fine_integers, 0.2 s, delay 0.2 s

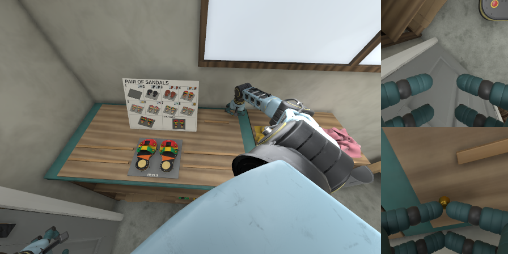R 393 -656 905, 11 -18 -98, 85 53 0, 2, tips 19 -9 108, 19 9 107, -19 6 108, -19 -6 108. L 343 314 962, 17 0 -98, -98 1 -17, 22, tips 19 19 109, 19 -19 109, -19 -19 109, -19 19 109. Base. Head -40 53. Camera 109 -50 1565, 46 -38 -80, -64 -77 0
39320,-65639,90459,14263,25835,-1526,211,1858,-911,10780,1857,920,10746,-1857,623,10789,-1857,-582,10794,34280,31415,96178,-21238,21340,-1822,2151,1860,1887,10906,1857,-1884,10885,-1857,-1854,10858,-1857,1860,10855,0,0,0,-6971,9258

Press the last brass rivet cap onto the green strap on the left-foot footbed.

41420,-58285,95256,11029,27306,-1080,0,1858,-399,10499,1857,117,10279,-1857,-201,10259,-1857,244,10266,34270,31421,96186,-21238,21338,-1840,2134,1859,1891,10901,1857,-1940,10874,-1857,-1822,10854,-1857,1820,10845,-5,-2,-3,-6954,9258
